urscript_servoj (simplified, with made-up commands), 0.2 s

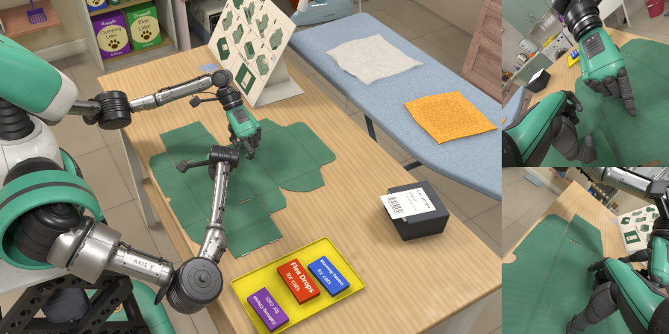R joints 59 36 -62 104 72 -65 -19, 465 -6 12, 1 0 -100, 26 97 0, 73, tips 15 -13 123, 15 107 123, 6 44 74, -10 40 67, -21 39 60. L joints 57 15 -32 71 70 -86 -55, 568 42 34, 0 -6 -100, -9 99 -6, 30, tips 16 -16 107, 16 -79 108, 6 -43 75, -10 -40 66, -22 -39 60. Torso joints 234. Base. Camera 131 -896 1026, 31 63 -71, 88 -47 -3
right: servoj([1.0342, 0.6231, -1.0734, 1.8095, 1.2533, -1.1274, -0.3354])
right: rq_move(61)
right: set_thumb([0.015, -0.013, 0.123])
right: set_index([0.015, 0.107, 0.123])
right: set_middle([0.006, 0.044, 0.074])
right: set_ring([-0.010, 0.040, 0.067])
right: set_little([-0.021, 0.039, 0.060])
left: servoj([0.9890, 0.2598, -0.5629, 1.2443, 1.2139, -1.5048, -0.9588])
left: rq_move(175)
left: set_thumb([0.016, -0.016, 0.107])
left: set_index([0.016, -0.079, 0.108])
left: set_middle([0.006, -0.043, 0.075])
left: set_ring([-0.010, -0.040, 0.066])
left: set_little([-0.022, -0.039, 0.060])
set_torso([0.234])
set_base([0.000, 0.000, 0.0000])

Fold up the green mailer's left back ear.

right: servoj([1.0161, 0.6223, -1.0803, 1.7943, 1.2523, -1.1062, -0.3520])
right: rq_move(99)
right: set_thumb([0.017, -0.002, 0.126])
right: set_index([0.017, 0.108, 0.123])
right: set_middle([0.006, 0.044, 0.075])
right: set_little([-0.021, 0.039, 0.059])
left: servoj([0.9681, 0.2481, -0.5705, 1.2080, 1.2038, -1.4665, -0.9968])
left: rq_move(172)
left: set_thumb([0.016, -0.014, 0.107])
left: set_middle([0.006, -0.044, 0.074])
left: set_little([-0.021, -0.039, 0.060])
set_base([0.000, 0.000, -0.0003])
